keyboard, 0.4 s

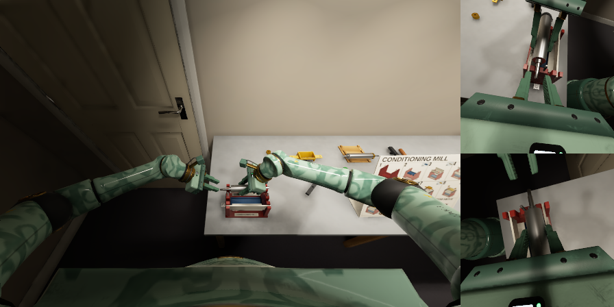R 49 598 307, -51 86 0, 0 0 100, 34. L -60 573 308, 75 67 0, 0 0 -100, 25. Base. Head 0 50. Camera 733, 0 77 64, 100 0 0

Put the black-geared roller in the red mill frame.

R> d1 f3 j4 x34
